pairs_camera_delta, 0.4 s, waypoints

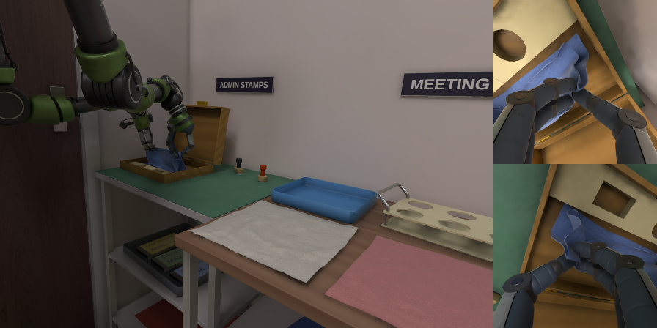R -245 -38 1023, -14 92 36, -98 -19 11, 0, tips 0 -7 143, 12 6 145, -12 9 146. L -387 -68 1132, 17 88 44, -16 -41 90, 0, tips 0 6 143, 12 -6 145, -12 -9 146. Camera 1052, 5 -98 -21

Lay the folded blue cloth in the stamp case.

R: position x=+22 y=+31 z=+35 rotation rx=-0.1 ry=-0.2 rz=+0.0 thumb thumb_x=+0 thumb_y=+6 thumb_z=-3 index index_x=+0 index_y=-5 index_z=-2 middle middle_x=+0 middle_y=-9 middle_z=-3 | L: position x=+25 y=+29 z=+40 rotation rx=-0.4 ry=+0.2 rz=-0.1 grip=+1 thumb thumb_x=+0 thumb_y=-7 thumb_z=-3 index index_x=+0 index_y=+5 index_z=-2 middle middle_x=+0 middle_y=+7 middle_z=-3
